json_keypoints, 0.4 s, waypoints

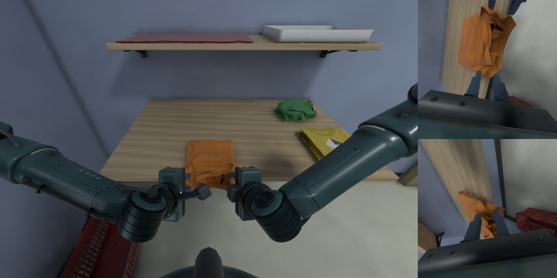R 411 -74 820, 78 17 -60, -61 0 -79, 28. L 408 65 821, 77 -20 -61, -62 1 -78, 26. Base. Head 0 38. Camera 115 0 1207, 79 0 -62, 0 -100 0
{"right": {"points": [317.8, -94.8, 892.4, 425.9, -74.4, 839.0, 396.9, -74.4, 801.4]}, "left": {"points": [315.5, 88.4, 893.7, 393.2, 64.8, 802.4, 422.0, 64.5, 838.7]}, "base": [0.0, 0.0, 0.000], "head": [-0.002, 0.663]}

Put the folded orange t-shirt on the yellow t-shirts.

{"right": {"points": [317.9, -94.9, 892.4, 426.0, -74.5, 838.7, 396.8, -74.5, 801.2]}, "base": [-17.4, 0.0, 0.000], "head": [-0.002, 0.662]}
